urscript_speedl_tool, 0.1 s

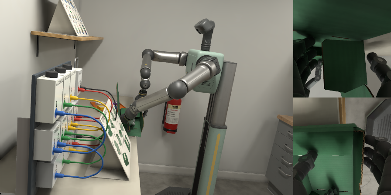R 3 539 1897, -11 99 10, 99 10 9, 83, tips 0 -55 145, 23 45 147, 0 45 146, -23 46 147. L -84 567 1730, -21 55 81, -96 3 -27, 91, tips 0 55 145, 23 -54 147, 0 -53 146, -23 -53 147. Base. Camera 1451, 3 21 98, 99 -13 0

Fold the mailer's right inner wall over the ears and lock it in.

speedl(in_tool([0.003, -0.013, 0.001, 0.00, 0.00, 0.00]), a=5) # right
rq_move(95) # right
set_thumb([0.000, 0.011, -0.001]) # right
set_index([0.000, 0.000, 0.000]) # right
set_middle([0.000, 0.000, 0.000]) # right
set_ring([0.000, 0.000, 0.000]) # right
speedl(in_tool([0.002, -0.005, -0.003, 0.00, 0.00, 0.00]), a=5) # left
rq_move(80) # left
set_thumb([0.000, -0.034, 0.001]) # left
set_index([0.000, 0.000, 0.000]) # left
set_middle([0.000, 0.036, 0.001]) # left
set_ring([0.000, 0.036, 0.001]) # left
set_base([0.000, 0.000, 0.00])
